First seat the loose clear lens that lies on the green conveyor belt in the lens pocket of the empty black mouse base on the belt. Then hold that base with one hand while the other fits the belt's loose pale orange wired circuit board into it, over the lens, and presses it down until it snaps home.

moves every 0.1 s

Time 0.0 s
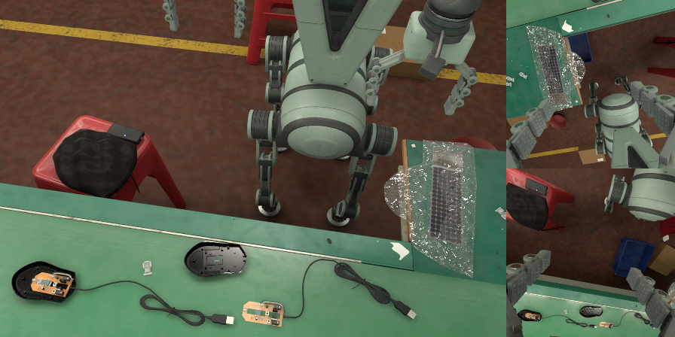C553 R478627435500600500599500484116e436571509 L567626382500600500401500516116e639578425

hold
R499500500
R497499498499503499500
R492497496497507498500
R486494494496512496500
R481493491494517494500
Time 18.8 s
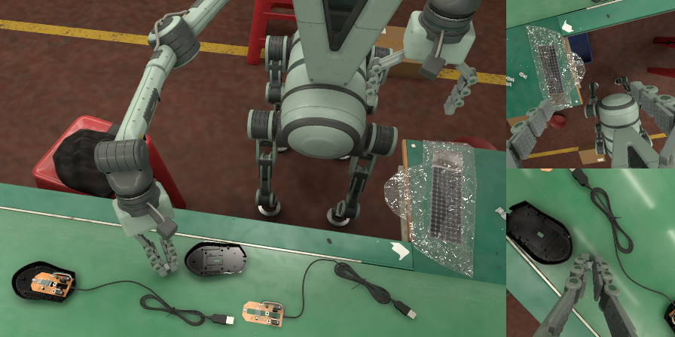C553 R462681336515595473413500451007e461635436 L567626382500600500401500516116e639578425

R500492500
R501484500500501500500
R507478501500504500500
R514479502500508500500
R520487503500513500500
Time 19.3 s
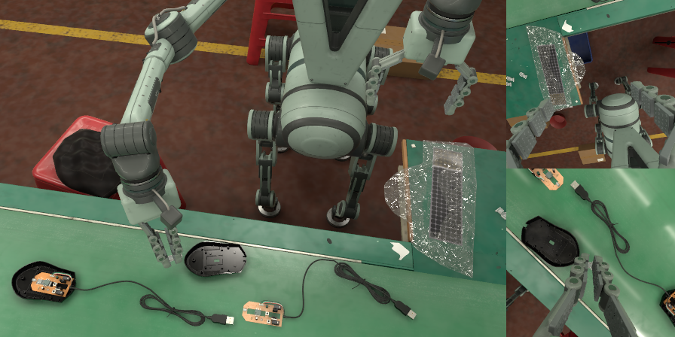C553 R466672336512595472409500459007e460632436 L567626382500600500401500516116e639578425

R524496505500516500500
R526500505500517500500
R526501505500516500500
R525503505500515499500
R522506504501514499500
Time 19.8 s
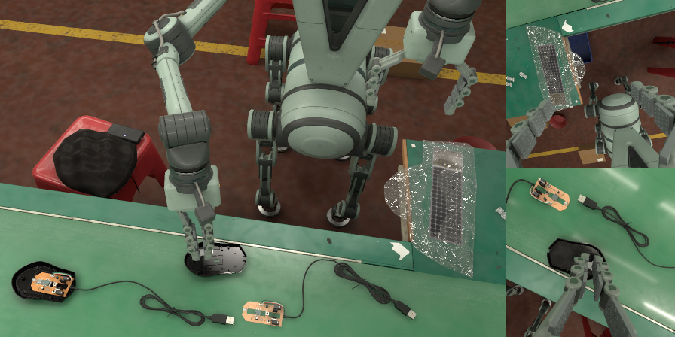C553 R479672339503595469401500489007e458637438 L567626382500600500401500516116e639578425

R514511502501509500500
R505513501
R500509500
R500503500500500499500
hold
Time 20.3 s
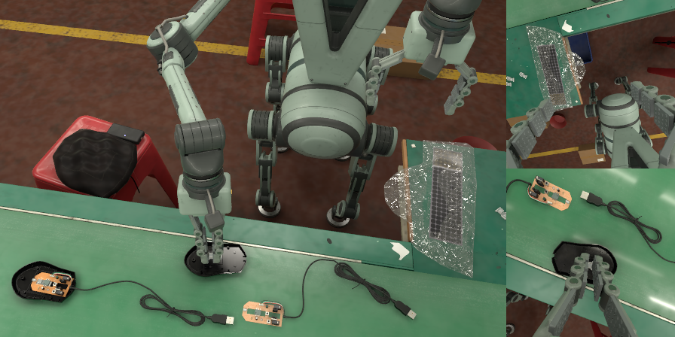C553 R482677339502595469400500495007e459639438 L567626382500600500401500516116e639578425

hold
R499504499
R499508499500501500500
R500509499
R500506500
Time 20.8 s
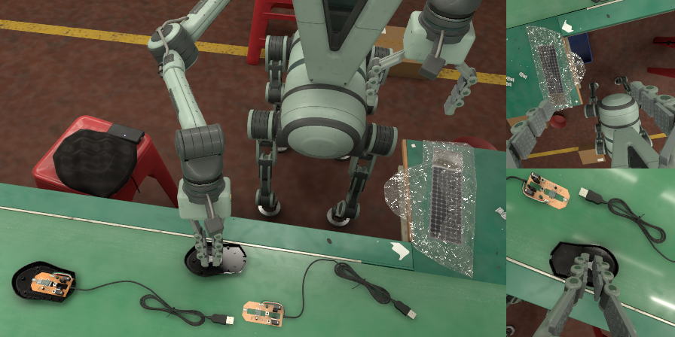C553 R482680339502595470400500496007e459640438 L567626382500600500401500516116e639578425

R500504500
R500504500
hold
hold
R500502500500500500507 L500500500500500500460
L500500500500500500460
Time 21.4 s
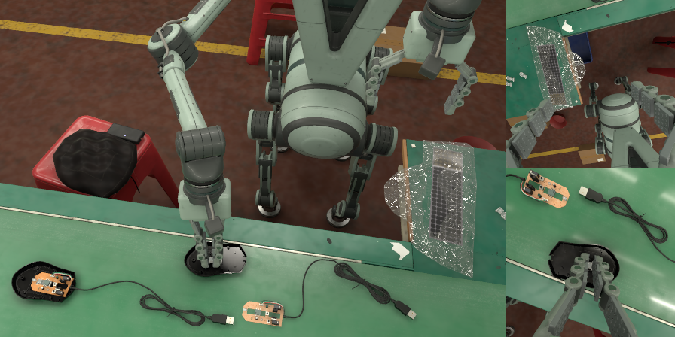C553 R482680339502595469400500496007e459641438 L567626382500600500401500516116e639578425

L500500500500500500460
hold
L500500499500500500460
L500500499500500500460
L500501500500500500460
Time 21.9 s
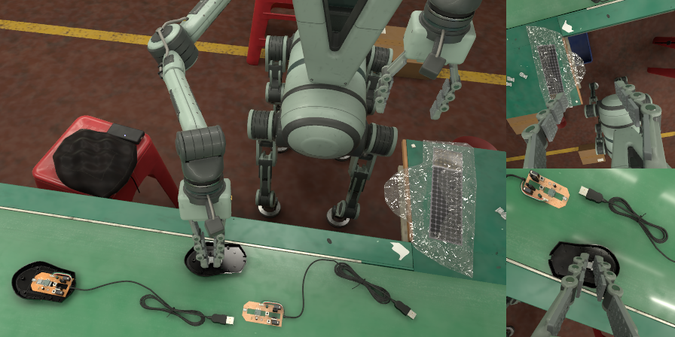C553 R482680339502595469400500495014e459641438 L567626382500600500401500516071e639578425

L500501500500500500460
L500500500500500500460
L500500500500500500467
hold
hold
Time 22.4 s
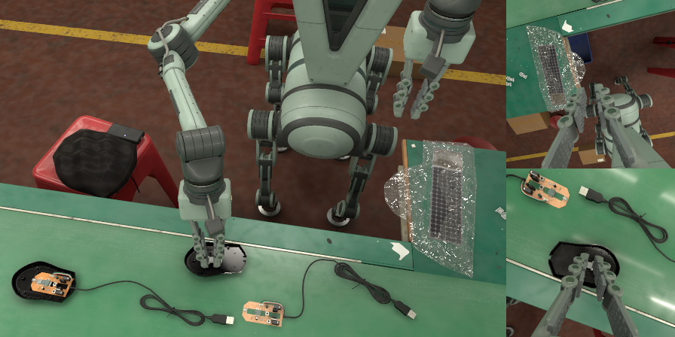C553 R482680339502595469400500495014e459641438 L567626383500600500401500516016e640578425

R499497500 L496503496499500500500
R499488499500499500500 L491507489497500500500
R498484498499495500494 L485513481494500501500
R496488497498489499500 L478519473491500502500
R493495496498484499500 L473523467489500502500e480506490
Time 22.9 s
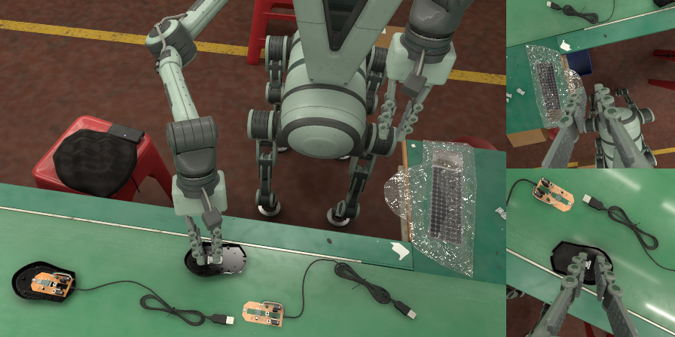C553 R481675338506595468401501484014e459639438 L559633373498599489401500516016e635580422

R491499495498482499500 L470525464488500502500e477506490
R493499495497482499500 L470525462487500502500e476509489
R493499495497483499500 L470526462487500502500e476511489
R492499495498483499500 L470526463487500502500e475512490
R493498496498482499500 L470526462487500503500e474514490
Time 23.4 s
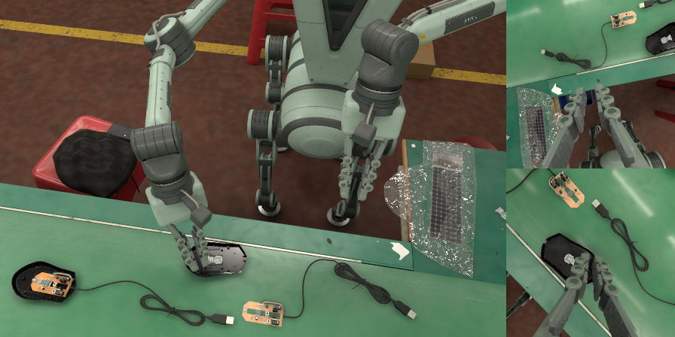C553 R476675335519593468413501452007e458637438 L542647352495594467401501516016e620585416

R493499496497482499500 L470526462487500503500e473516491
R493500496497483499500 L470526462486501503500e471517491
R494503497498487499500 L469525463486501502500
R497507498499492500500 L470525463487500503500
R499509499499496500500 L470526463487500503500
